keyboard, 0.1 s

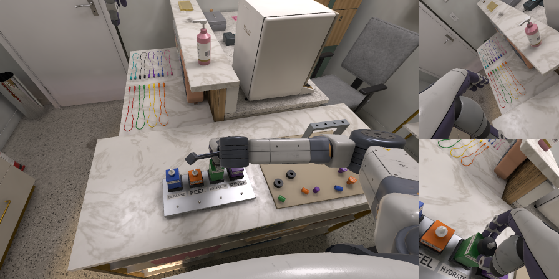R 24 554 354, 1 100 0, -19 0 98, 32, tips 15 23 124, 24 68 126, 7 70 125, -10 43 56, -22 41 51. L -195 128 465, 0 100 0, 20 0 -98, 96, tips 15 12 123, 21 -106 124, 4 -106 125, -13 -107 122, -28 -104 102. Base. Camera 688, 0 77 63, 100 0 0

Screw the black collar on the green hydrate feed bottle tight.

R> w1 q11 z12 thumb 0 1 0 middle 0 -1 0 ring 0 1 0 little 0 -1 0
